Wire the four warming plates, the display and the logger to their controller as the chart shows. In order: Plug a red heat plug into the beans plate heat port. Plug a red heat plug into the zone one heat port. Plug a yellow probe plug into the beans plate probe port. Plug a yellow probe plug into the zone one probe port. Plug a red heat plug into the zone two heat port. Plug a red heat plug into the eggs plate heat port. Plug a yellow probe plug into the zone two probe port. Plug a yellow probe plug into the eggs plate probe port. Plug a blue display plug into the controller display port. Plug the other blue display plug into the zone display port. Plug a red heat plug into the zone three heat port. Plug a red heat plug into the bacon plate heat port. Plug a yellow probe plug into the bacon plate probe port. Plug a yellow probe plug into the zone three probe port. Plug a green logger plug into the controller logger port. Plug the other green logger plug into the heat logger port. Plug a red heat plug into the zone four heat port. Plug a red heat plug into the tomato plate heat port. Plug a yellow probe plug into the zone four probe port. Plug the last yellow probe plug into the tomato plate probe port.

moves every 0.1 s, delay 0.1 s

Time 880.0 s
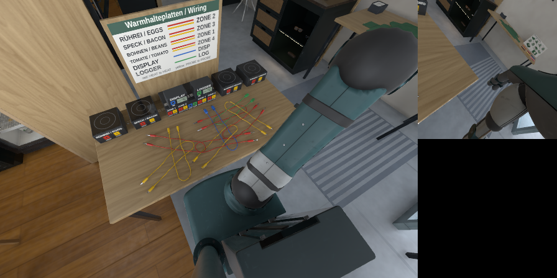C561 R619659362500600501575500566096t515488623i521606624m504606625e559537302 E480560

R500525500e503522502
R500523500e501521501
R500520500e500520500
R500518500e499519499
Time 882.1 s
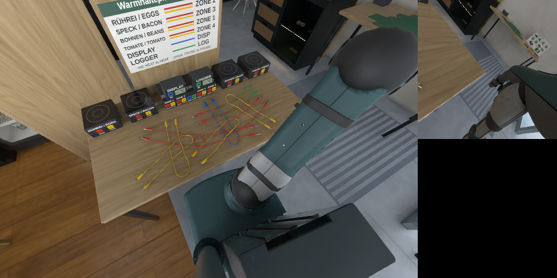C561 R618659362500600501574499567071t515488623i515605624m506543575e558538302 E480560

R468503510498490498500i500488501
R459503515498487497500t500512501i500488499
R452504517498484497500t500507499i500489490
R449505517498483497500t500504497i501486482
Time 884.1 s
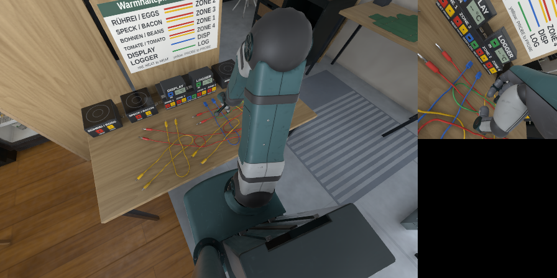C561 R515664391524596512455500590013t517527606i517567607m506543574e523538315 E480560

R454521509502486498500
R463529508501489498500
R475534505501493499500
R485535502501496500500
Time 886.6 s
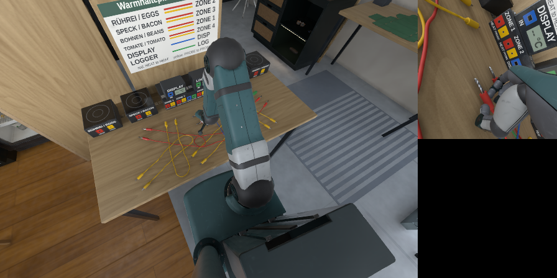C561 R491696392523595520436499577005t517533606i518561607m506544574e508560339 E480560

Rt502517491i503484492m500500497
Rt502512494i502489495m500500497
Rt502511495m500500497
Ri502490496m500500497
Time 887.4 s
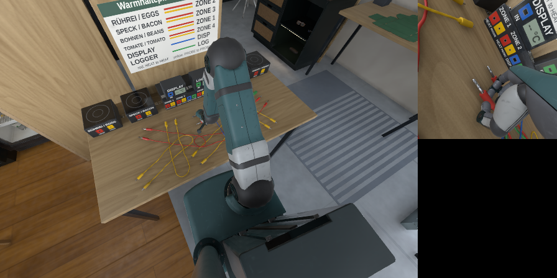C561 R491696391516598512447499585001t517536605i519559606m506544566e509560339 E480560

R503503500492524516500t501504498i501495499m500500497
R503503500493526517500i500496499m500501498
R502503499494526518500t501504499
R502503499496526519500t501503499i500497500m500501499
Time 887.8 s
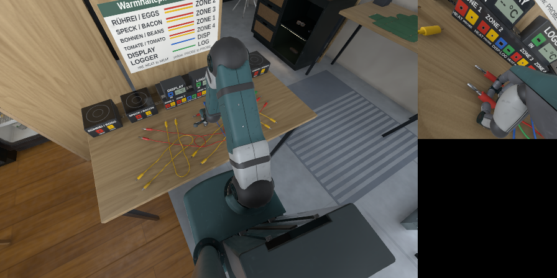C561 R490697391492600500482499598001t517535605i519559606m506544563e510561339 E480560

R502503499498526520500
R502503498500525521500t502502500i500498500
R502503498502523520500i500498499
R502504499503520520500t501501500
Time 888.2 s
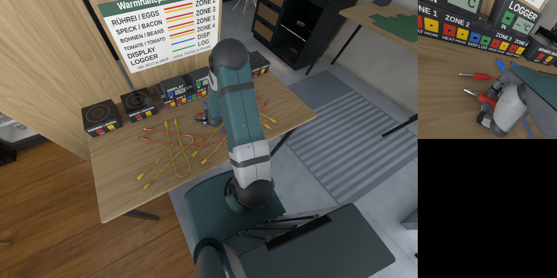C561 R490697391464593508520499598002t517535605i518560607m506545563e511563341 E480560

R501504499503515516500
R500503499503510511500t501503500i500497499m500500501
Rt501508497i501491496m500500502
R501503499500502502500t502514493i503486492
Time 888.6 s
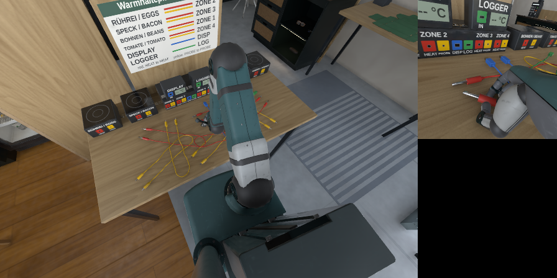C561 R489696391451585519535499594002t518535604i518560606m506545563e510566343 E480560

Rt502514493m500499500
R500503500t502516492i503485492m500500499
Ri503486493
hold
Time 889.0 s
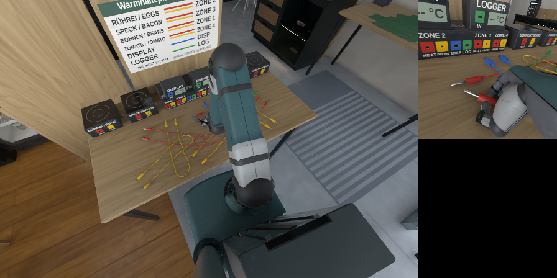C561 R489697391450585519536500593000t518536604i519558605m506545564e510566344 E480560

hold
R500494500
R500484500499500500500
R500476500496502501500t502514493i503487493m500500499
R500473500492505503500t501510496i502490496
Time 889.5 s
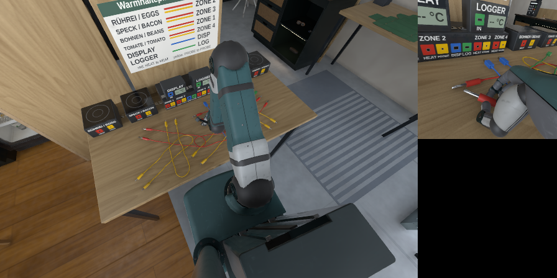C561 R490692391450585518536501593000t518537605i518559606m506545563e512560339 E480560

R501473502484510505500t500506498i501493497m500501498
R501474503478514506500m500500499
R501474502476517506500t501508496i502491495
R501476501477517504500t502510495i502490494m500500501
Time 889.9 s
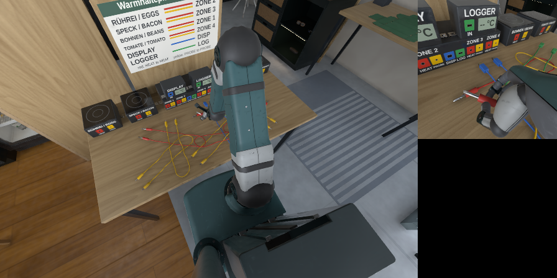C561 R489682391446584507548523585001t517536606i518559607m506545562e514550330 E480560

R501481501482513502500t502512494i502488493
R501486502487509501500t502513493i502487492
R500493501i503488493
R500498500498501500500t502511495i501489494
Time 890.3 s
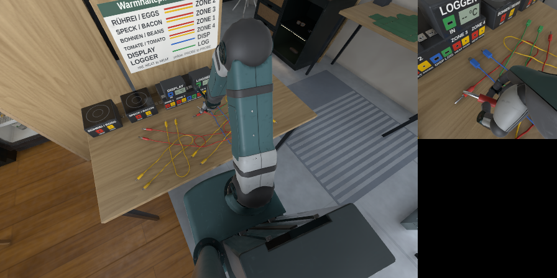C561 R489673391443582496562546564001t517536605i520559607m506545563e516545324 E480560

Rt503506497i494495497m500500499
hold
hold
B503500499
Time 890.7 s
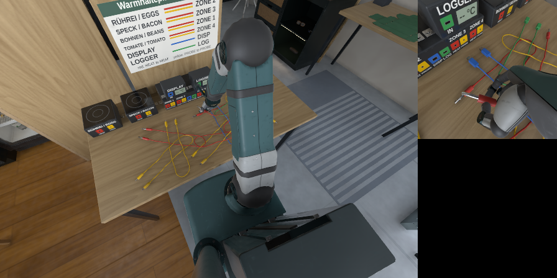C561 R489673391443582495562548562002t517536606i519559607m506545562e516545324 E480560

B514500493
B528500486
B536499482
B533499483
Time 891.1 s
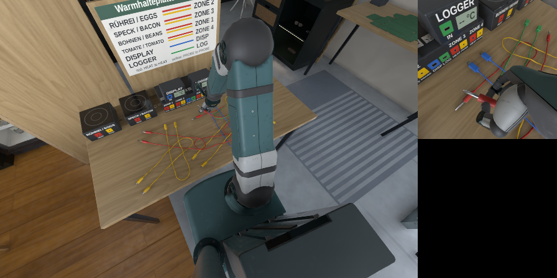C560 R489672391442582495562547562002t518535605i519559607m506545562e516545325 E480560

B520500491
R501498498
hold
hold
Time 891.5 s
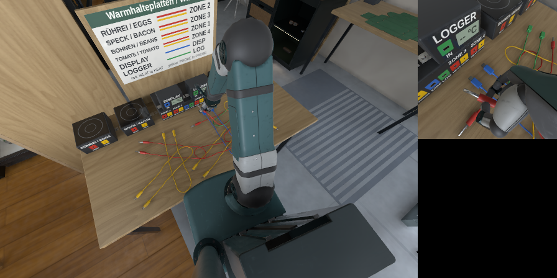C561 R489673391443582495562548562002t518535605i519559607m506545562e516545324 E480560

hold
hold
hold
hold
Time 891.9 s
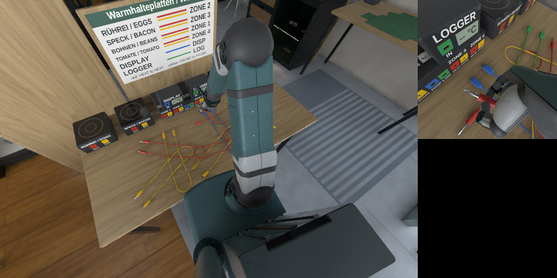C561 R490673391443582495562547562002t518535605i519559607m506545562e516545324 E480560

R508500506500502500500
R516500512500504500500
R526500518500506500500
R535500524499507499500
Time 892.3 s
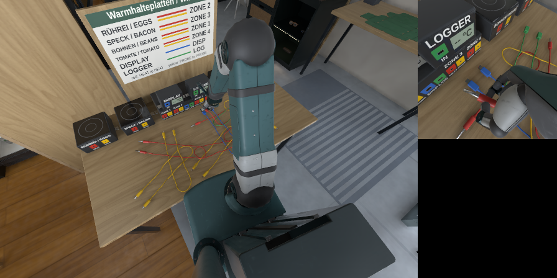C561 R494673395442582498565547560002t518535605i519559607m506545562e519546326 E480560

R540500528499508499500
R542500530500508499500
R543500530500508499500t501507497m500500501
R543499530500508499500t501509496i501492496
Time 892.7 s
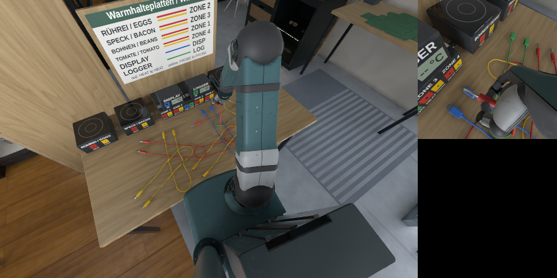C561 R509673405443582503571547552002t518535605i519559607m506545562e524549330 E480560

R543500530500508499500t501508497i501493497
R543501530500507499500t501510496i502491496
R541503529500506499500t501511494i502490494
R536507528500505499500t501513493i502488492
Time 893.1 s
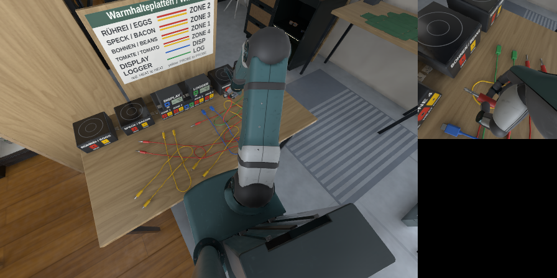C561 R527673419444583508577547543002t519536606i519559607m506545563e532554336 E480560

R525513524500503500500t501514492i502486491
R515519519500502500500t501516491i503485491
R507524514t502516491
R501526511i501484491
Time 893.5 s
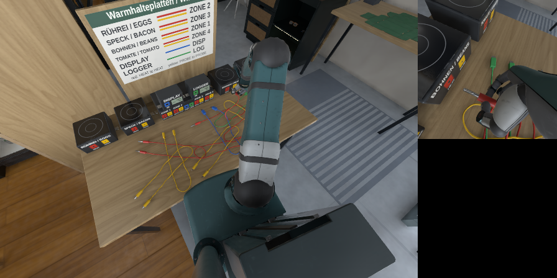C561 R539680430445583511579547538001t518536605i520558606m506545563e537567345 E480560

R498522509501499500500
R497517506t502515493i502486492
R498509502t502511495i501489494
Rt501507497i501493496m500500499
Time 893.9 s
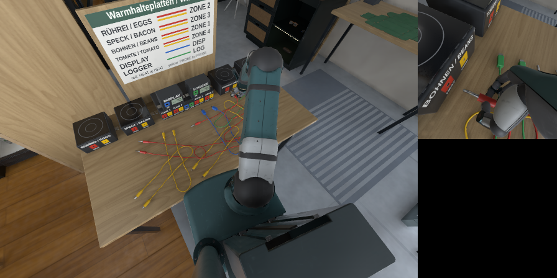C561 R538688434445583510579547539001t518536605i519558607m506545563e537572349 E480560

Ri501493497
R501500500
hold
hold
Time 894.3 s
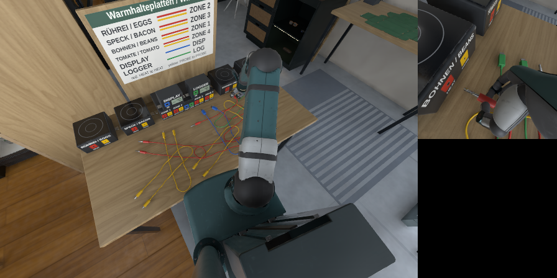C561 R538689434445583511579547539002t518535606i518559607m506545562e537573349 E480560

hold
hold
R497499505499498500500
R493499510499497500500
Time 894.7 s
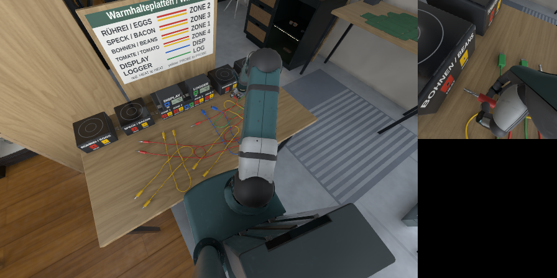C561 R538689434445583511579547539002t518535606i518559607m506545562e537573349 E480560

R492500512499497500500
R494500511
R495499508500499500500
R496500506i501493496m500500501
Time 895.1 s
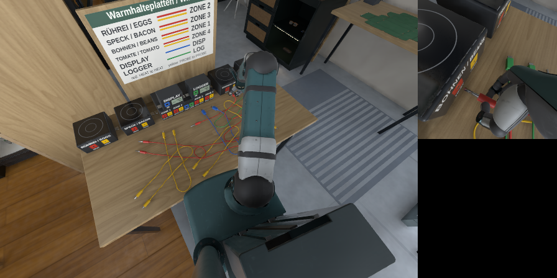C561 R535688439445583507578547542002t518535606i518559607m506545562e535577351 E480560

R496500505
R497500505
hold
hold
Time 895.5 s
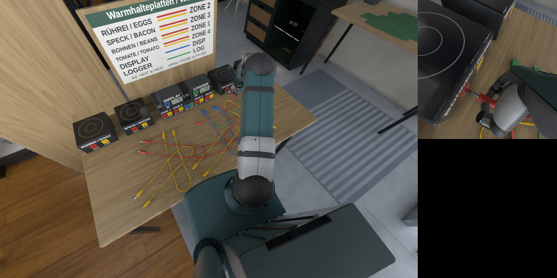C561 R533689441445583507577547542002t518535606i518559607m506545563e535578352 E480560

hold
hold
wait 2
R497500504501501501500
R495500508501502501500
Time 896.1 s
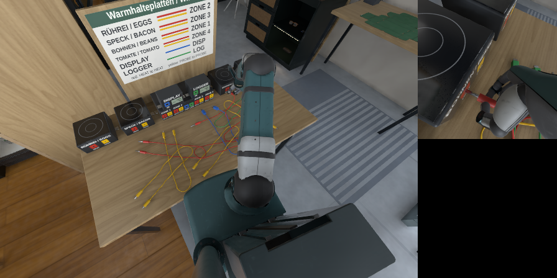C561 R533689441445583507577547542002t518535606i518559607m506545563e535578352 E480560

R495500507
R496499506i502492495
R496499506t502510495i502490494
R496500506500500500500t502512494i503488493
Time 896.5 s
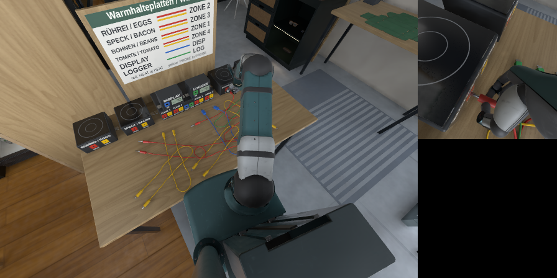C561 R531689444444583509578548541002t517536606i518559607m506545563e534580353 E480560

R497499506t502514493i503487492
R496498507t503515492i502486491
R495498508t504517491i501484490
R495499508500500500500
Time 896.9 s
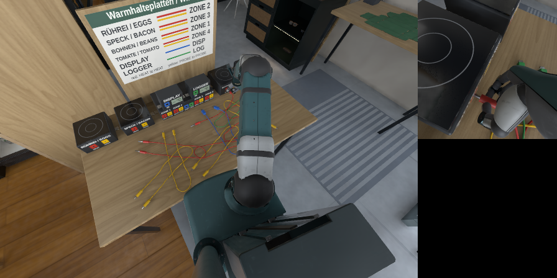C561 R530689446444582509578548541001t515536605i518558606m506545563e533582354 E480560

R495498509
R495498509t505517491i503485492
hold
hold
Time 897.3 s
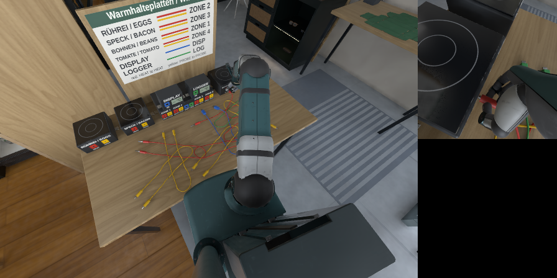C561 R529689447444582509578549540001t515536605i518558606m506545563e533583354 E480560

R498499504
hold
hold
hold
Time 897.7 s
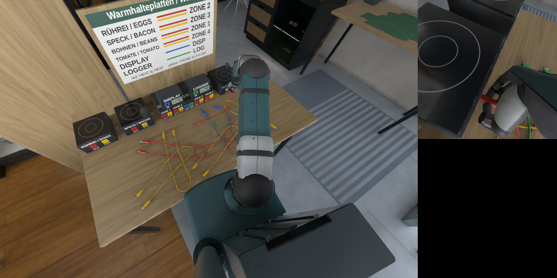C561 R529689448444582509578549540000t515537605i519559607m506545563e533583355 E480560

R500499501
R502500500t503512493i502488493
R501500500t501504498i501495498
R501500500t499499500i500501500
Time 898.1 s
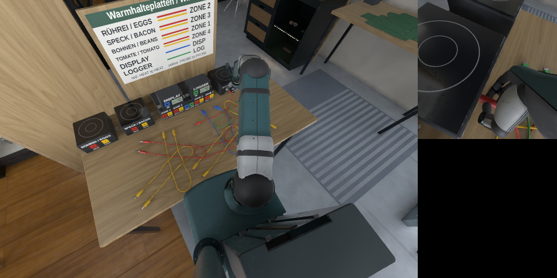C561 R530689447444582509578548540001t515536606i518559607m506545563e533583354 E480560

Rt500497500i500503500
Rt500496500i500505500
Rt501494501i499506500m500499505
Rt502494501m500498507
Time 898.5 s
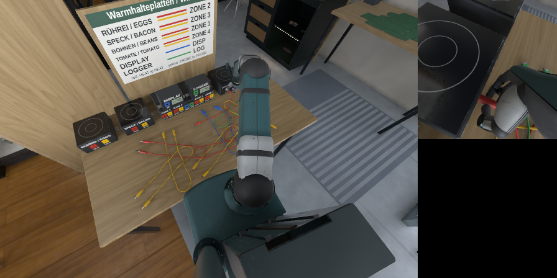C561 R530689447444582509578548541008t515531606i518564607m506545564e533583354 E480560

Rt502497500m500498507
Rm500500506
Rm500500505
hold
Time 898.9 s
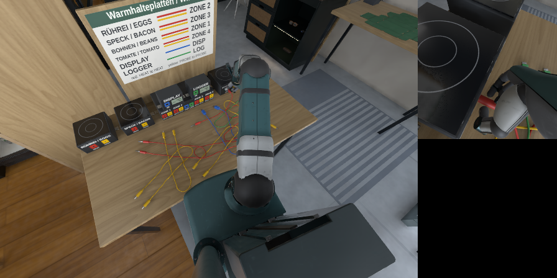C561 R530689447444582509578548541012t517528606i517566607m506544572e533583354 E480560

hold
R500500499m500500502
R502501495501499500500
R503501492502498499500
R502501494
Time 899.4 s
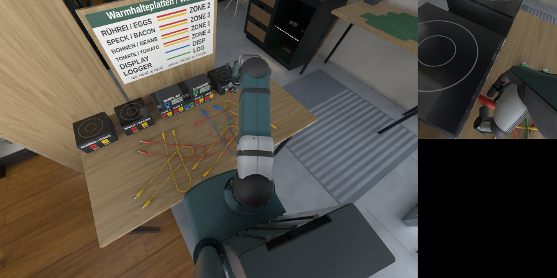C561 R530689446444583509578548541012t517528606i517566607m506543574e533582354 E480560

hold
hold
R500499500t500505500i500496500
hold
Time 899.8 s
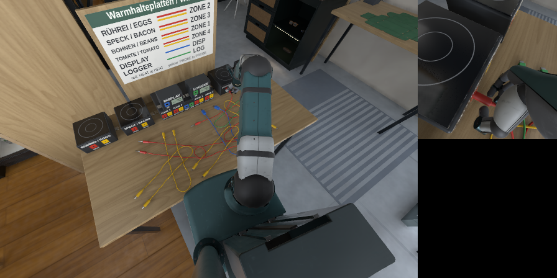C561 R531689445445583509577547543012t517528606i517566607m506543575e534581353 E480560

Ri500496500
Ri501496500
Ri500496500
Rt500501500i500496500
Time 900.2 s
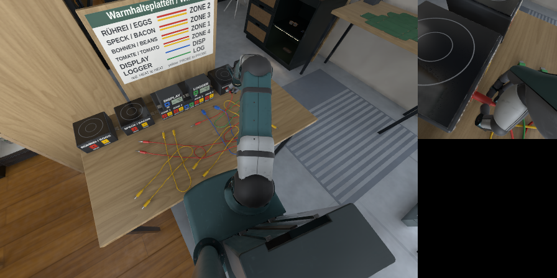C561 R531689445445583509577547543005t517533606i518562607m506543575e534581353 E480560

Rt501502500i500500501
Rt501501500
Rt501505497i501494497m500500498
Rt501511493i502487492m500500497
Rt502516491i504483489m500500497
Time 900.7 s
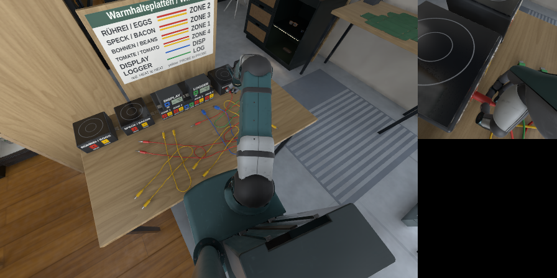C561 R531689445445583509577547543002t518535606i518559608m507543574e534581353 E480560

Rm500500497
Rt502516492i504484491m500500497
Ri503484491m500500497
Rm500500497
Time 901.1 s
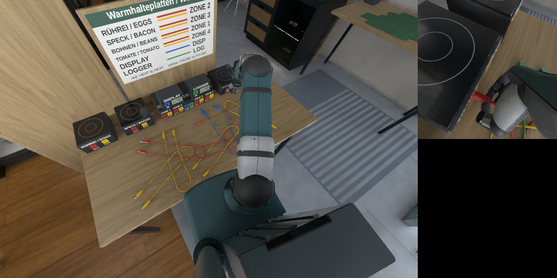C561 R531689445445583509577547543000t518536605i518558607m507543569e534581353 E480560

Rt502516491m500500497
hold
Rm500500497
hold
